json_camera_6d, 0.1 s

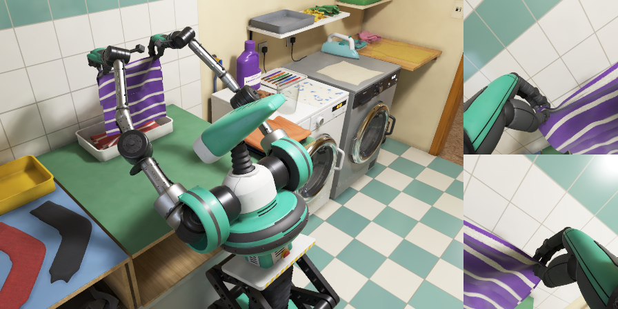R -322 -406 1594, -38 55 74, -60 -76 25, 0, tips 15 40 123, 23 55 125, 6 54 124, -10 43 56, -22 42 51. L -487 -318 1454, -31 49 81, 60 77 -24, 0, tips 16 -39 124, 24 -52 126, 6 -50 125, -10 -43 56, -22 -42 51. Base. Camera 1791, 0 -83 -55
{"right": {"position": [-0.322, -0.406, 1.594], "rotation": [-0.700, 0.354, -0.620, -0.603, -0.758, 0.249], "gripper": 0.000, "thumb": [0.015, 0.040, 0.123], "index": [0.023, 0.055, 0.125], "middle": [0.006, 0.054, 0.124], "ring": [-0.010, 0.043, 0.056], "little": [-0.022, 0.042, 0.051]}, "left": {"position": [-0.487, -0.318, 1.454], "rotation": [0.738, -0.410, 0.536, 0.598, 0.766, -0.237], "gripper": 0.000, "thumb": [0.016, -0.039, 0.124], "index": [0.024, -0.052, 0.126], "middle": [0.006, -0.050, 0.125], "ring": [-0.010, -0.043, 0.056], "little": [-0.022, -0.042, 0.051]}, "base": [0.000, 0.000, 0.000]}

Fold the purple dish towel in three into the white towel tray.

{"right": {"position": [-0.322, -0.406, 1.594], "rotation": [-0.700, 0.354, -0.620, -0.603, -0.758, 0.249], "gripper": 0.000, "thumb": [0.017, 0.054, 0.117], "index": [0.022, 0.047, 0.122], "middle": [0.006, 0.048, 0.121], "ring": [-0.010, 0.043, 0.056], "little": [-0.022, 0.042, 0.051]}, "left": {"position": [-0.487, -0.318, 1.454], "rotation": [0.738, -0.410, 0.536, 0.597, 0.766, -0.237], "gripper": 0.000, "thumb": [0.017, -0.057, 0.117], "index": [0.021, -0.041, 0.121], "middle": [0.005, -0.043, 0.120], "ring": [-0.010, -0.043, 0.056], "little": [-0.022, -0.042, 0.051]}, "base": [0.000, 0.000, 0.000]}
